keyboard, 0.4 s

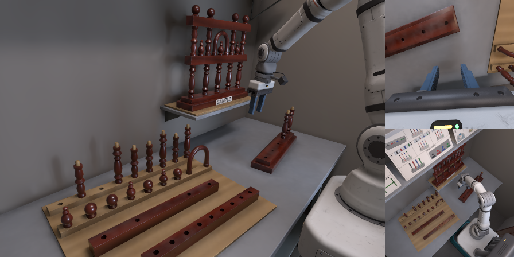R 271 265 946, -6 100 7, -74 0 -67, 44. Base. Camera 494, 2 36 93, 100 -6 0

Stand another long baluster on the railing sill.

> a94 f5 s62 k1 l1
